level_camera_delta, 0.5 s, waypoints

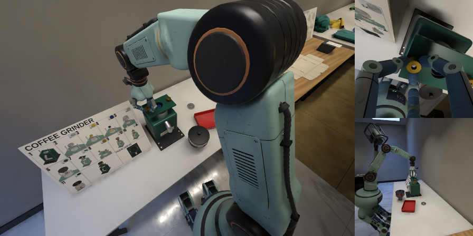R -140 457 399, 1 100 1, 89 -1 46, 19, tips 0 -17 145, 15 10 146, -16 8 146. Base. Head -22 53. Camera 1452, 0 80 60, 100 0 0

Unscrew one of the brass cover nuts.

R500499500499363500485t500514493i481487488m520491489 B500500500
